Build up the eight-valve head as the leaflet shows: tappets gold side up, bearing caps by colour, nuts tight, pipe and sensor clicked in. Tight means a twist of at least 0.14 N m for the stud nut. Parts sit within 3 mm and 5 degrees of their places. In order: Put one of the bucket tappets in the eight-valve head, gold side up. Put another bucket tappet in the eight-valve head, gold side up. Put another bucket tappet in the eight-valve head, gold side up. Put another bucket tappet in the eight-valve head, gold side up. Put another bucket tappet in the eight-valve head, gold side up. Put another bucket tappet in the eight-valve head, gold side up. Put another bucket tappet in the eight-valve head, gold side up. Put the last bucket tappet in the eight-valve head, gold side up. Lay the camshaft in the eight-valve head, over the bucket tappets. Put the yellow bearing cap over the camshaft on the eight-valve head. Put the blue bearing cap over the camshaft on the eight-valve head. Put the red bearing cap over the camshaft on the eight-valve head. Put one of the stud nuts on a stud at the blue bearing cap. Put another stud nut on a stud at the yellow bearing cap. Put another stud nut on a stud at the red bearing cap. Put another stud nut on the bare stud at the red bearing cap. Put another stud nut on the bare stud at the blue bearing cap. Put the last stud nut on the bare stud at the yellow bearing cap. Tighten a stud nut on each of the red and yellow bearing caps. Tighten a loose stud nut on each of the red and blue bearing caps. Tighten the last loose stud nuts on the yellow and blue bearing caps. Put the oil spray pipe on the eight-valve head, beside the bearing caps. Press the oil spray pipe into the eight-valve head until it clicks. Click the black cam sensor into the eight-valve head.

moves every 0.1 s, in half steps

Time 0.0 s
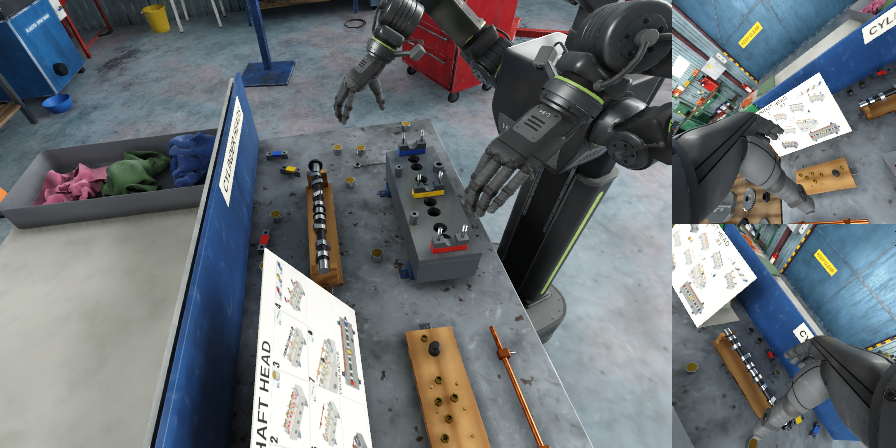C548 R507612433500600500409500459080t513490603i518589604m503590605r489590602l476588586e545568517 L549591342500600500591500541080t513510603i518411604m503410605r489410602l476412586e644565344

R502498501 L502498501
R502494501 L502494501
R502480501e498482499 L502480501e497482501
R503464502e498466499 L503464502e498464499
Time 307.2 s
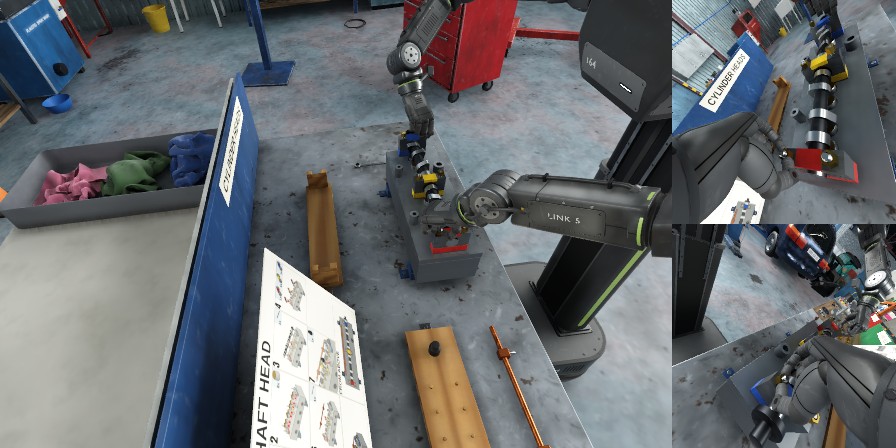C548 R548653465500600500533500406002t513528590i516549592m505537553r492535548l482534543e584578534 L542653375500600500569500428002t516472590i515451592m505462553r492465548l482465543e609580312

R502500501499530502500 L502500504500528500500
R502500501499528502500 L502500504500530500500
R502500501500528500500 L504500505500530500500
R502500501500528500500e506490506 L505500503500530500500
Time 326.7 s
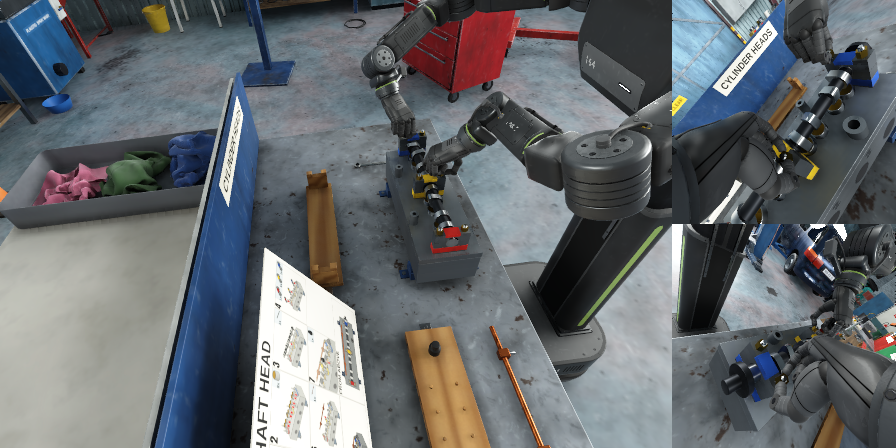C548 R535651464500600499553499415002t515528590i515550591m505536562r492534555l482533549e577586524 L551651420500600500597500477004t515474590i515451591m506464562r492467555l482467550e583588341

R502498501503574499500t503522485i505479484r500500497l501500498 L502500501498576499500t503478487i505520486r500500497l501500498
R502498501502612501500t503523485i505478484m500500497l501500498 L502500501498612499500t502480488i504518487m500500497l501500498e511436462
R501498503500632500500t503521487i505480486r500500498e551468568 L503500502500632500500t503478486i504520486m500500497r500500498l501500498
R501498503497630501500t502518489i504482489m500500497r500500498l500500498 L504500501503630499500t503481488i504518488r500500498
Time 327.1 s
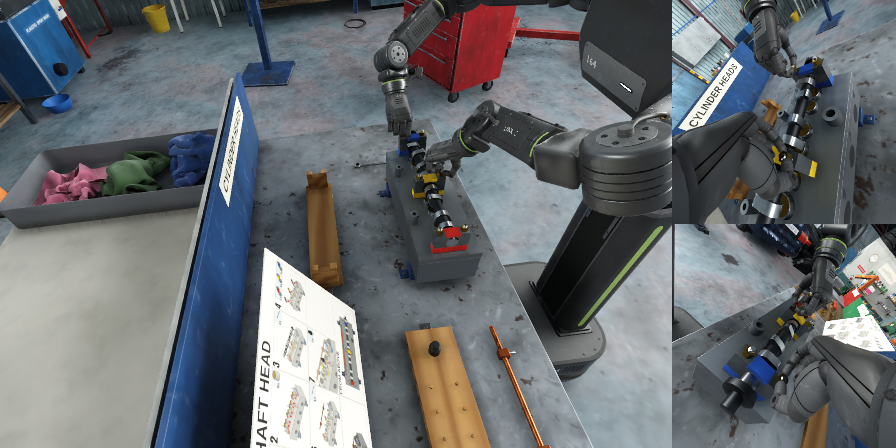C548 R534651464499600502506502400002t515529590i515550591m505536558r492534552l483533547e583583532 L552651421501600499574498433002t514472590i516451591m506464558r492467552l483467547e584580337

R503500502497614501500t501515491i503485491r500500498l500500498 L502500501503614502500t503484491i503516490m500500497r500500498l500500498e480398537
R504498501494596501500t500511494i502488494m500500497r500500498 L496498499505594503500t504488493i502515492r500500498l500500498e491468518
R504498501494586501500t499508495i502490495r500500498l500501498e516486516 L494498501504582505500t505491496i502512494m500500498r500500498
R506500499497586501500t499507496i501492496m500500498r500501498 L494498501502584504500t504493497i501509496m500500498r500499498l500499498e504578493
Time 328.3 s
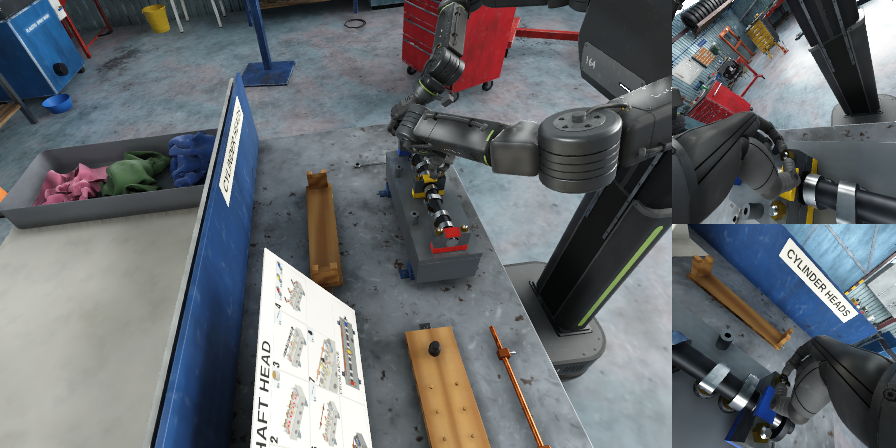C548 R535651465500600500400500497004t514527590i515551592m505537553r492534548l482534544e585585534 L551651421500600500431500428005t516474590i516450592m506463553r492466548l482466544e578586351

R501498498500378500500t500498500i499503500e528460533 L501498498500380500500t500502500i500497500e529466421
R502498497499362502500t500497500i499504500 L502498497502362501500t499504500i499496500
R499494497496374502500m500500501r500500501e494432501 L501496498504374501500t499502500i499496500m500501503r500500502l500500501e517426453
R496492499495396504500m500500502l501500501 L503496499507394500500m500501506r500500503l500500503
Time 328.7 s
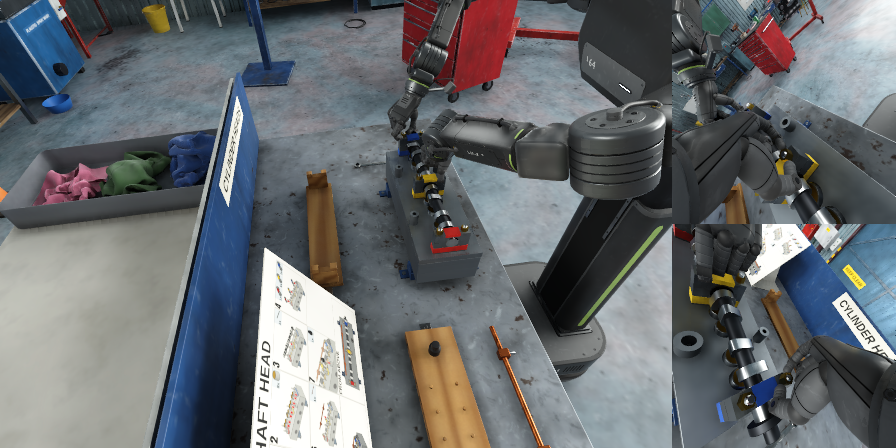C548 R536652464502600502421503439008t514525590i514555592m505536554r492534549l482533544e588578538 L551652421499600497486497401010t516477590i516446592m506463553r492466549l482467544e582578340

R491490499496412507500m500500505r500500503l500500501e486482488 L504494498506412499500t499500501i499498500m500501506r500501503e498416506
R491492499497418505500m500500505r500500503l500500501e491526489 L508496498504420498500m499500505r500500502e504468493
R497496498496406502500t500499501m500500505r500500503l500500503 L510498499504408498500t499500500m499500504r500500502l500500501
R503496495497390501500t500500501i500499500m500500504r500500504l501499504 L506498499503390499500t499499500i499501500r500499504l501501503
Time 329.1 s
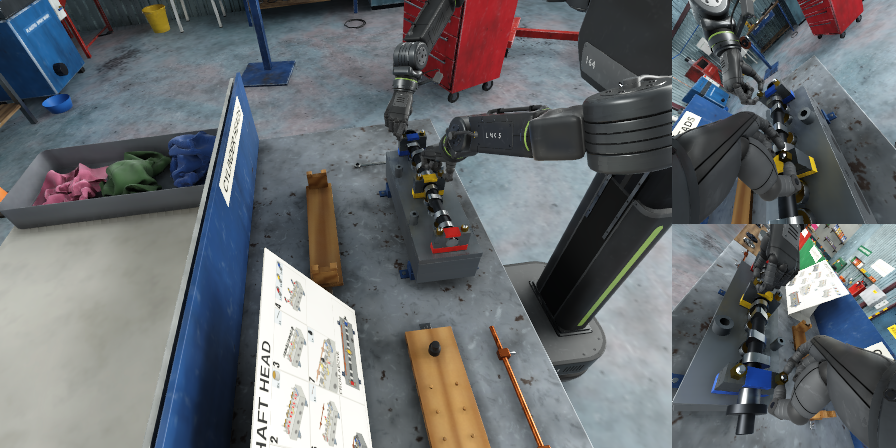C548 R534652465500600502467502406010t514524590i514556592m505536560r492534552l482533546e586578536 L552652421502600498541498409011t515477591i515444592m505464561r492467552l482467547e583571339

R506496492496372499500t501504501i501495500l501499504 L498496499502370504500t500495500i500505500
R507496490496358499500e441538422 L492492497503356507500
R506496492496376499500i500495500l500500501e441526420 L492492497504372508500i500505500
R505496496496412499500t500502500i500500499e456514437 L497492498503410507500t500498500i500503500
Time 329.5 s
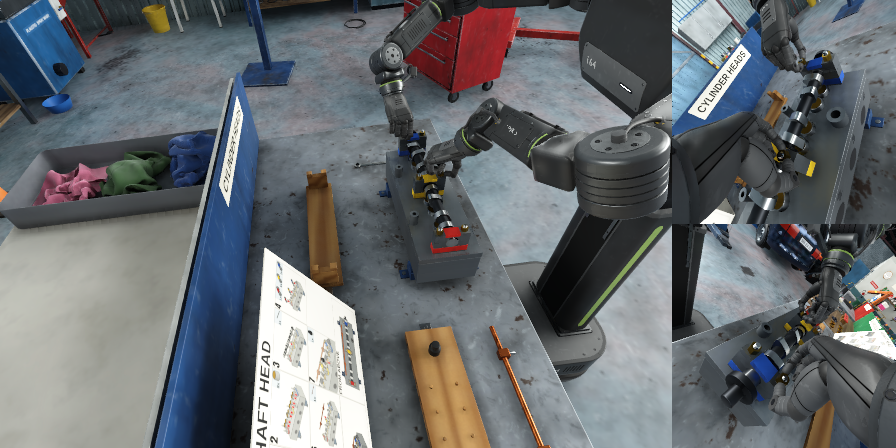C548 R535652464500600501537501407005t515527591i515552592m505536562r492534555l482532550e579585527 L552652420502600499591498459005t515473591i515448592m505464562r492466556l482468550e584586339

R504496498497456501500t500504497i501494497 Lt499503499i500501499
R504496498500488500500t501514491i503485490m500500498r500500498l500501498 L503496499501486503500t501491494i502511493m500499499r500500498l500499499
R503498499502532501500t503522484i505478484m500500497l501500498 L503500499499532502500t502481489i504518487m500500497l500500498
R502498501502580501500t504522484r500500497l501500498 L500500500498580499500i504517489r500500497
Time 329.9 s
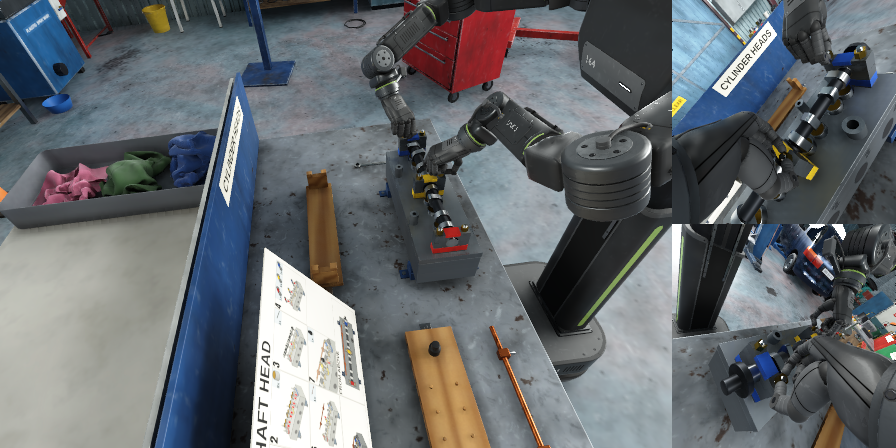C548 R534651464500600499550499413002t515528590i516550591m505536560r492534554l482533548e577585524 L551651421500600500596500473003t514473590i515451590m505464560r492466554l482467549e583588341

R503498502502616501500t503522485i504479485m500500497l501500498e550478569 L502500501498616499500t503482490m500500497l501500498e510436463
R502498504500632500500t502520487i504480487r500500498l500500498 L504502501500634500500t503481489i504518489m500500497r500500498l501500498
R502498504498630499500t501516490i503484490m500500497r500500498l500500498 L504502501503630499500i504519488r500500498
R503498502497614501500t501513493i503486493r500500498l500500498 L500500500503612502500t504483490i504518489m500500497r499500498l500500498
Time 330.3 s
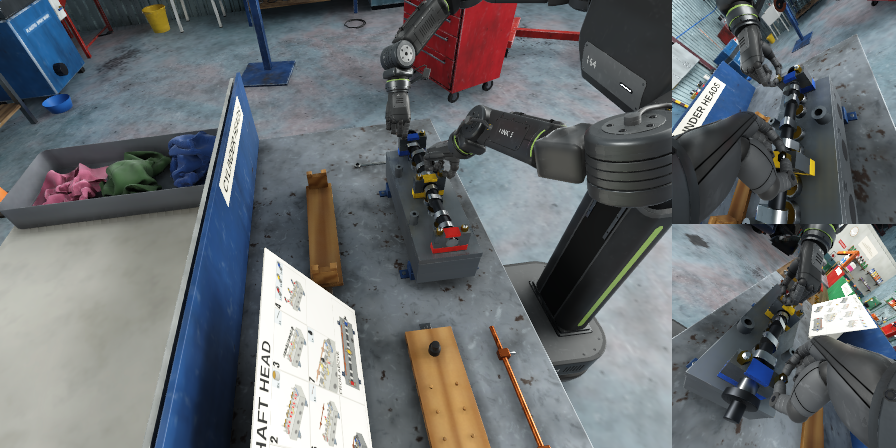C548 R534651464500600502486502401002t516529590i515550591m505536557r492534551l483533546e585581535 L552652421502600498558497418002t512472590i515450591m505464557r492466552l483467547e584576337

R504498501494598501500t500509495i502490495m500500497r500500498 L496498499505592503500t504486492i503516490r499500498l500500498
R504498501494588501500t499505497i502493497r500500498l500501498 L493498500504582505500t505489494i503513492m501500498r500500498
R506500499497592501500t498503498i501494498m500500498r499500498 L494498501502590504500t504492496i502510494m500499498r500499498l500499498
R506500499497604501500t499502499i500495498m500501498r499501498 L499498502502604501500t501494497i501508496r500499498
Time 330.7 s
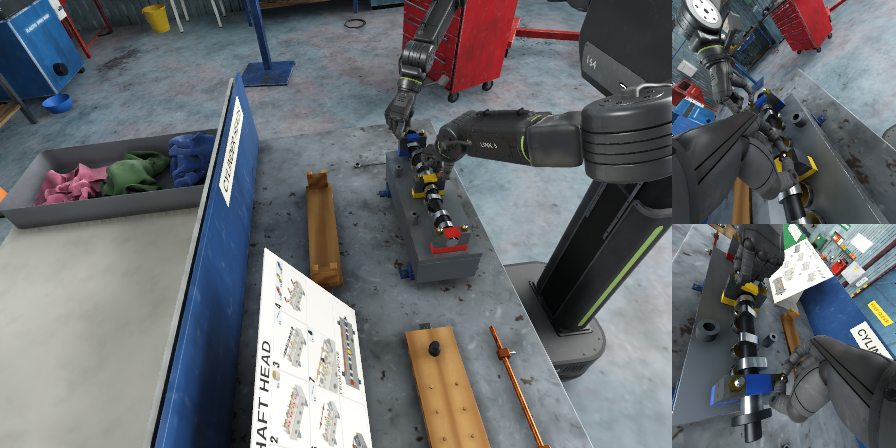C548 R534652465501600502438502422002t515529590i516550592m505536554r492534549l482534544e588577538 L551652421500600498511498401002t516472590i515451591m505463554r492466549l482467544e582574340

R504498498498620503500i500494497m500501499l500501499 L502498504504620498500t499495498i501507497
R502496501498634506500t500504498i501492496m500501499 L505498503504634498500i501507496m500499499r500499498l500499499e474562572
R502494501498628506500t501505498i502491496r500501499 L505498503505626496500t499494497
R502494501497590508500t501507497i502490494l500501500 L505496503505590496500
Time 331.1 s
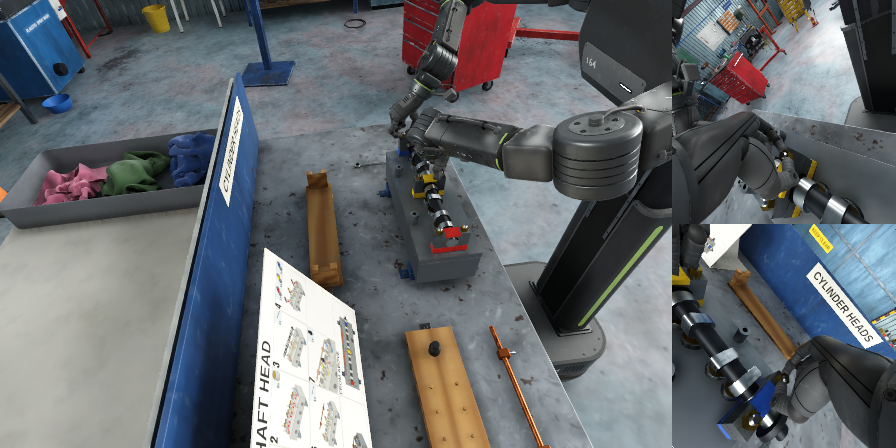C548 R535652465502600501403502478003t515528590i515550592m505537553r491535548l482535543e587584536 L551652421499600498446498416003t516472590i515451591m505462553r492465547l482466543e579584348

Rr500501499 L503496502
Rt500507497i501491495 L503496502503520499500t500492497i501509496r500499500l500499500
Rt500506497i501492496 Lt500491496i501510495
Rr500501500
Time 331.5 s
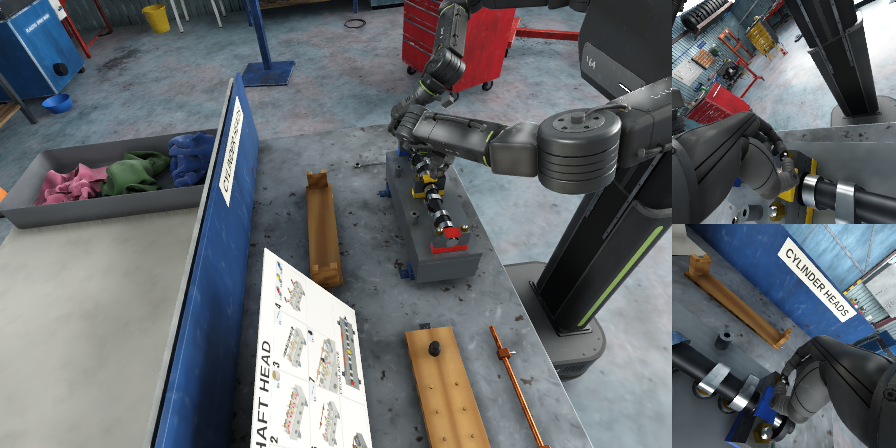C548 R535652465499600500400499499003t515528590i515549592m505538553r491536547l482535543e585586534 L552651421500600500430500429004t515473590i515452591m505462552r492464547l482465543e578586352

Rt500505498i501493496 Lt500492497i502508496
Rt500504498i501495496 Lt499494498i501507497
Rt500503499i501496497 L502498501t499495498i501506497
R503496499t500502499 Lt499496499i500504498
R503494499t500503498i501495497m500500501 Lt499497499i500503498m500501501
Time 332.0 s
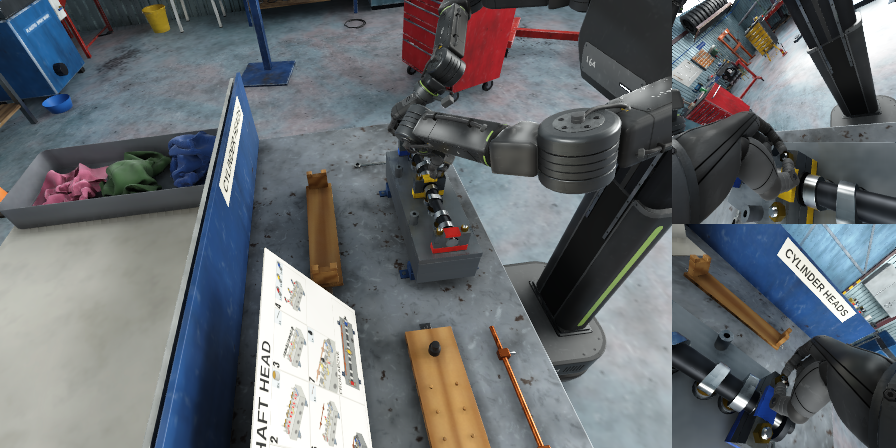C548 R535651465499600500400499499003t515527591i515549591m505538553r492536547l482535543e585586534 L552651421500600500429500429004t515473590i515452592m505462552r492464547l482465543e578586352

Rt500505498i501494497 Lt499498499i500502498m500501502r500501501l500501501
Rt500506498i501493497 Li500502499m500501503r500501502l501501502
Rt501506498m500500499 Lm500500503r500501503l501501503
Lt500496498i501504498
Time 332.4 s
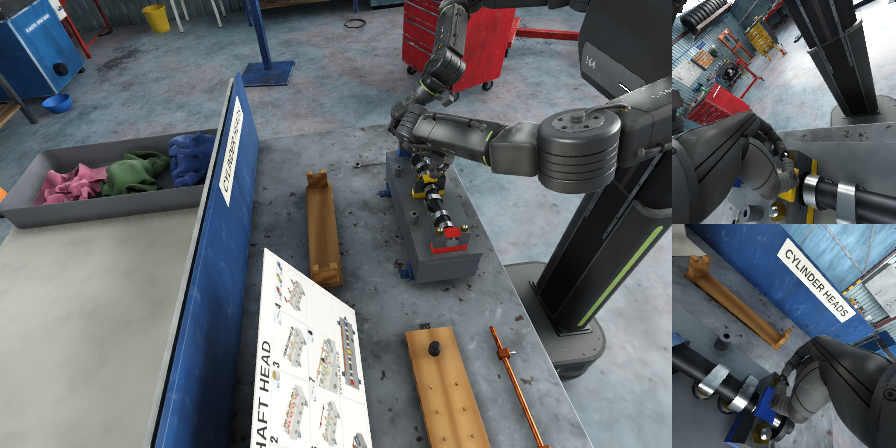C548 R535651465499600500400499499003t515527591i515549592m505538553r492536547l482535543e585586534 L552651421500600500429500429004t515474590i515451592m505463555r492465549l482466545e578586352

R503498499t500504499i501494497 Lt500495498i501505497m501500500r499500500l500500501
Rt500503499i501496497 Lt500496499i501504498m500500499l500500499
R503498499500506500500t500501499i500498499e493496493 L503500499500504500500t500499500i500502500r500500499l500500499
R503500499500508500500t500500499i500501500 L503500499500506500500t500501500i500499500m499500500r501500500
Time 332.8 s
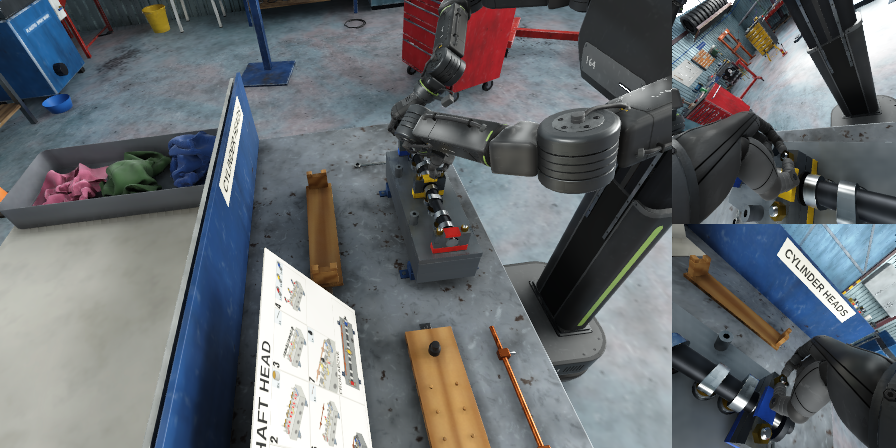C548 R535651465499600500400499499004t515527591i515549592m505538552r492536547l482535543e585586533 L552651421500600500429500429004t515474590i515451592m505463555r491465549l482466545e578586352

R503500499501472498500t500499500i500501500 L500500500500472500500i500498500m500500501e504492483
R501500498501422498500t500498500i500502500 L500500500499424502500t500502500i500498500l500500501
R502500497501382498500t500497500i500502500e530462537 L499500497499382502500t499503500i499497500
R505498496498362499500t500495500i499505500m500500501 L502498497502362501500t499504500i499496500
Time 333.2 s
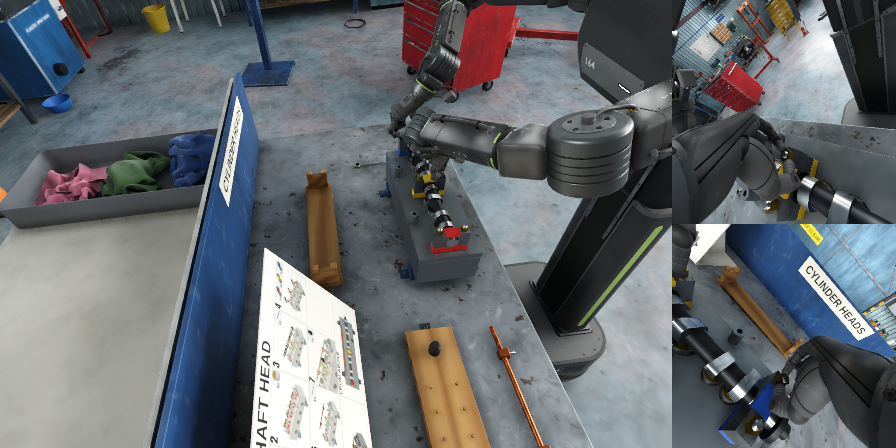C548 R535652465501600502405502469007t515525591i515552592m505538552r492536547l482535543e587583537 L551652421499600498454498411007t515476590i515449592m505463556r492465550l482466545e579584346

R502494497496370502500t500497500i499505500m500499505r500500503l500500502e499430504 L502496497504370501500t499502500i499495500m500500501r500500501e518430447
R497492498495392504500t500499500m500499507r500498505l500498504 L504494498506390499500m500500503r500501502l500500501
R490490501494410506500m500499506r500499503l501497504e486474488 L504494498506410499500t500499500m500500504r500502503e497408508
R490494501495420504500m500500505r500499504l500498504e491518492 L507496500504420498500m500500504l500500501e500452500
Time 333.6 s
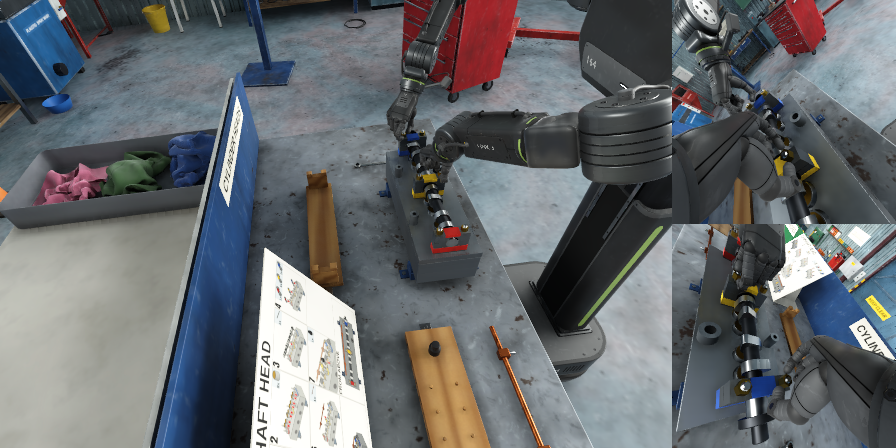C548 R535652464501600502444502417011t515522591i514557592m505536559r492535551l482534546e587575537 L551652421499600498518498402011t514478590i514444592m505463559r492466552l482466546e582571341

R497496498496410502500r500499504l500500502e488546485 L510498499504412498500m500500503r499500503l500501503e513532473
R502496497497392501500i500499500l500500502e492538487 L507498500503394499500r499499503e523588462
R506496492497374501500t500505500i501494500m500500501l501500502 L499496497502372504500t500495500i501505500m500500502l501501503
R507494490496360499500r500500501 L493492496503356507500r500500501e503598514
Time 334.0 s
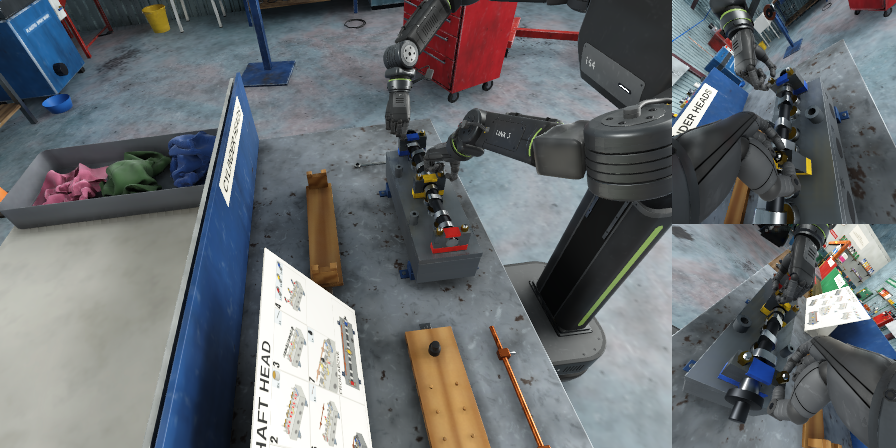C548 R534652465500600502487502401011t514523591i514556592m505536562r492534555l482533549e584581534 L553653421503600498559497419011t514477590i514444592m505463561r492466555l482467549e584579337

R504494491496370499500i501495500 L493490496504366508500i501505500e492574533
R503496495496406499500i500500499 L495492497503402507500i500501500e489548534
R504496498497446501500t500500498i500495497 Lt500499500
R506498499500482500500t502511493i503486491m500500498r500500498l500500498 L501498498501482503500t500499498i500505497m500500499
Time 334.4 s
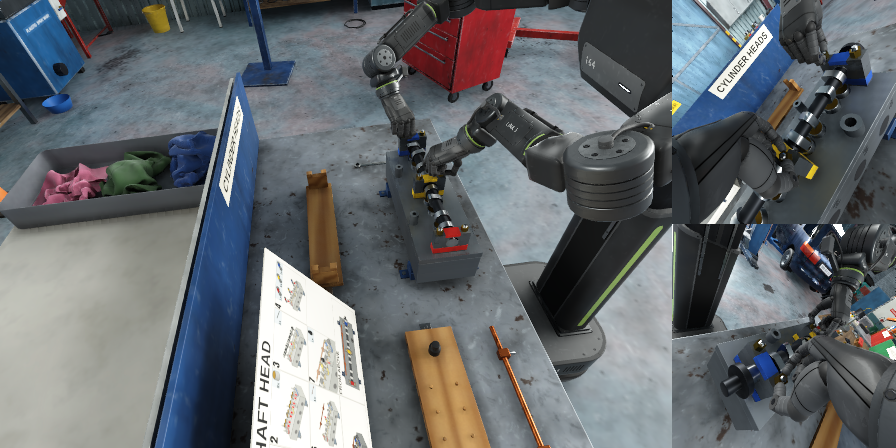C548 R534651464500600499551499414004t515527591i515551591m505536562r492534556l482533550e577584524 L551652420501600500597500475005t514474591i515448592m505463563r492466556l482467550e583588341

R506498499500522500500t503521486i505478484m500500497 L502498501499522502500t502487492i503515491m500500497r500500498l500500498
R502500501501570498500t503522485i505478483r500500497 L502500501499570502500t503479486i505521484
R502500501500610500500t503522487i505479485m500500497l501500498 L502500501498610499500t503479487i505519486m500500497r500500497e511442466
R502500504502630501500t502520488i504480486r500500498 L503500502498630499500t503479488i504519487m500500497l501500498
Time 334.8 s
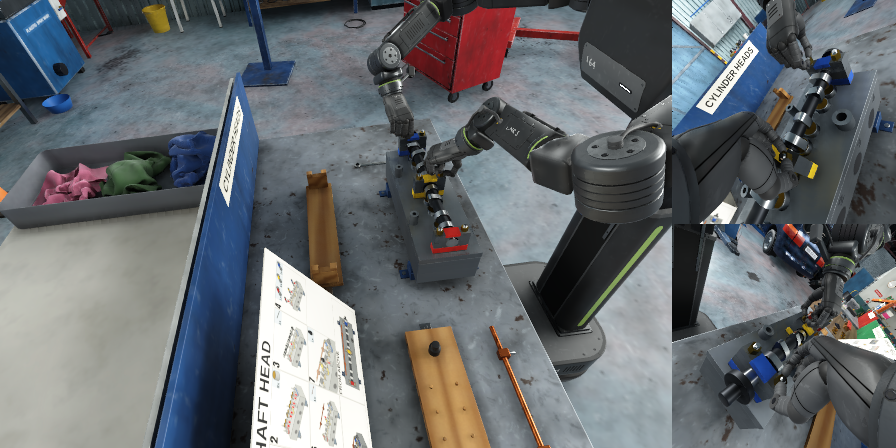C548 R534651464500600500526500404002t515528590i516549591m505536559r492534553l482533548e581583529 L551652420501600499586499449003t514473590i515451591m505463560r492466553l482467548e584585337

R502500504500632500500t502516491i503483490m500500497r500500498l501500498 L505500503501632498500t503482490i504518489r500500498
R502500504497616501500t502512493i503486492r500500498l500500498 L502500501504614501500t503484491i503516490m500500497r500500498l501500498
R503500502494598501500t501509496i502490495m500500497r500500498 L497498501505594503500t503488493i503514492r500500498l500500498
R506500502494586501500t499506497i501492496r500500498l500500498 L496498499504582505500t503491496i502511494m500500498r500500498l500500498
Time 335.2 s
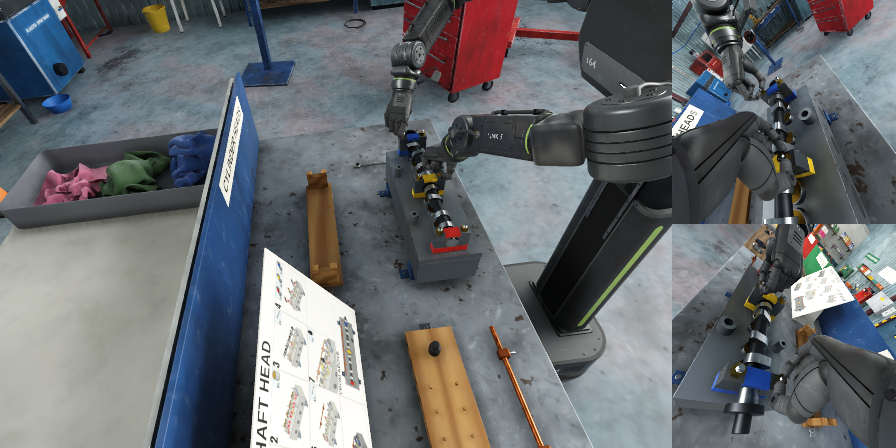C548 R534651464500600502461502408002t516528590i516549591m505536556r492534550l482533545e587577537 L552652421502600499535498406002t513472590i516450591m505463556r492467551l483467546e582570339

R507500500496586499500t499503498i501494497m500500498r500500498 L496498502502584504500t503494497i501509496m500500498r500500498l500500498
R508500498497598501500t499502499i499494498m500501498r500501498l500501498 L499498502502598501500t501495498i501507497m500500498r500500498
R506500499499614502500m500501499l500501499 L502498504503614499500t499496498i501506497m500500498r500499498l500499499
R502498501499630504500t501503499i502491496 L505498503504630498500m500499498e476564565
